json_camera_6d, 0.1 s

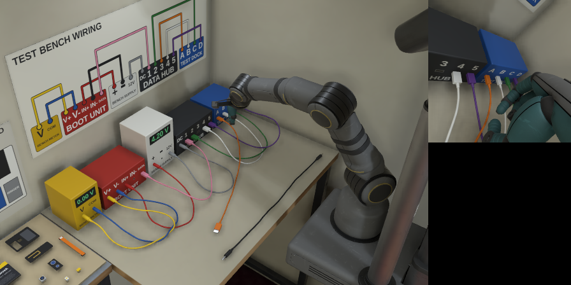R 53 -68 1537, -5 79 61, -6 -61 79, 3, tips 15 28 90, 15 51 92, 6 36 62. Base. Camera 995, 2 -80 -61
{"arm": {"position": [0.053, -0.068, 1.537], "rotation": [-0.997, -0.006, -0.081, -0.060, -0.610, 0.790], "gripper": 0.003, "thumb": [0.015, 0.028, 0.090], "index": [0.015, 0.051, 0.092], "middle": [0.006, 0.036, 0.062]}, "base": [0.000, 0.000, 0.000]}

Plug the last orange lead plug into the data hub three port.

{"arm": {"position": [0.030, -0.015, 1.469], "rotation": [-0.914, 0.197, -0.354, -0.402, -0.545, 0.736], "gripper": 0.003, "thumb": [0.015, 0.028, 0.090], "index": [0.015, 0.051, 0.092], "middle": [0.006, 0.036, 0.062]}, "base": [0.000, 0.000, 0.000]}
